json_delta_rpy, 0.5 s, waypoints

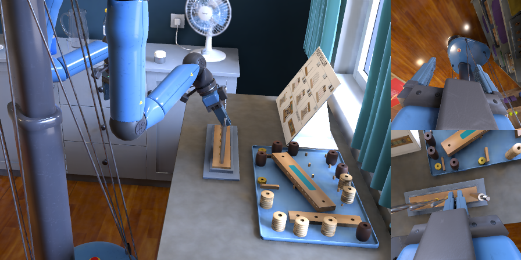R 434 -200 157, 38 -33 -86, -65 -76 0, 9. L 255 233 107, 0 0 -100, 10 -100 0, 94. Base. Camera -476 -1189 832, 55 69 -47, 80 -60 4

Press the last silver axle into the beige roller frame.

{"right": {"position": {"x": -0.3, "y": -0.7, "z": -15.2}, "rotation": {"roll": 0.2, "pitch": 0.0, "yaw": -0.2}, "grip": 0.00}, "left": {"position": {"x": 1.1, "y": -0.3, "z": -0.2}, "rotation": {"roll": 0.2, "pitch": 0.2, "yaw": -0.5}}, "base": {"forward": -0.7, "left": 0.0, "turn_left": 0.0}}
